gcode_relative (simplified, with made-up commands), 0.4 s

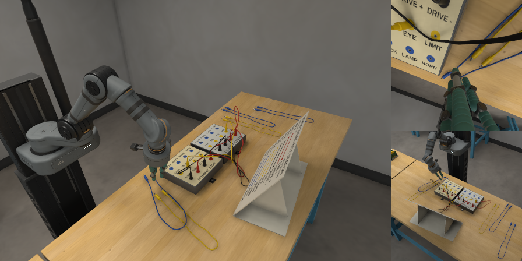R 483 197 65, -31 14 -94, 85 -40 -34, 24. Base. Camera 1137 -337 832, -52 64 -56, 80 60 -5

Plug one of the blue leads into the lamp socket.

G91 G1 X-0.1 Y-1.2 Z-7.0 A0.4 B0.5 C-0.4 S24.1
